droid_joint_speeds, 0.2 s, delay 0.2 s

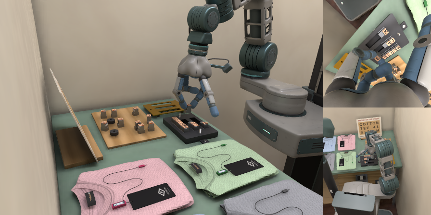R joints 80 -110 12 108 3 54 10, 424 18 80, 11 2 -99, 95 29 11, 12, tips 0 -16 157, 126 0 136, 0 16 157, 23 0 98. Torso joints 542. Base. Camera 650 701 353, -18 -91 -37, -98 19 2

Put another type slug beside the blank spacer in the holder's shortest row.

[0.00, -0.10, 0.02, 0.13, 0.01, -0.15, 0.10, 1.00, 0.000, 0.000, 0.000, 0.000, 0.000, 0.000, 0.000, 0.000, 0.000, 0.000, 0.000, 0.000, 0.000, 0.000, 0.000, 0.00]
